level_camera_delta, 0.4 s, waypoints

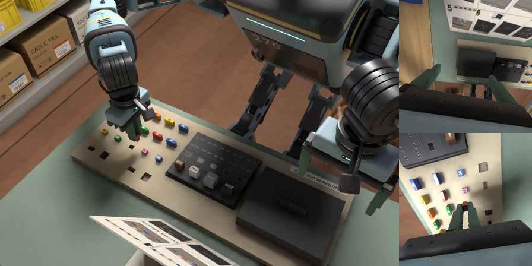R -191 734 622, 0 100 0, -52 0 -85, 12. L 209 533 327, 0 100 0, -79 0 62, 110. Camera 819, -2 76 64, 100 3 0

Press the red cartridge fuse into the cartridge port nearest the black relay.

R648486438500500500488 L500500500
